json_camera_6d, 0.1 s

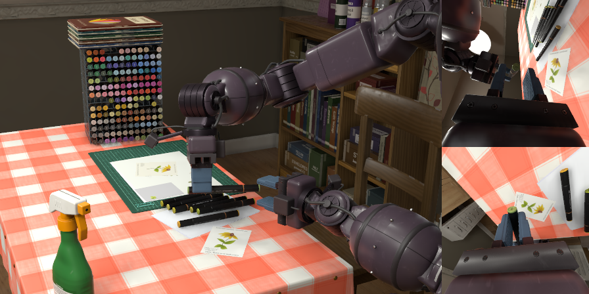R -39 79 1219, 2 100 8, -11 -8 99, 15. L 94 90 1210, -69 -18 70, 0 97 26, 34. Camera 622, 1 -94 -34
{"right": {"position": [-0.039, 0.079, 1.219], "rotation": [-0.994, 0.026, -0.109, -0.110, -0.082, 0.991], "gripper": 0.015}, "left": {"position": [0.094, 0.090, 1.210], "rotation": [0.720, -0.181, 0.670, 0.004, 0.967, 0.256], "gripper": 0.034}}

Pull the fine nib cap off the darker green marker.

{"right": {"position": [-0.039, 0.079, 1.219], "rotation": [-0.994, 0.026, -0.108, -0.110, -0.082, 0.991], "gripper": 0.000}, "left": {"position": [0.076, 0.089, 1.216], "rotation": [0.723, -0.179, 0.667, 0.004, 0.967, 0.256], "gripper": 0.027}}
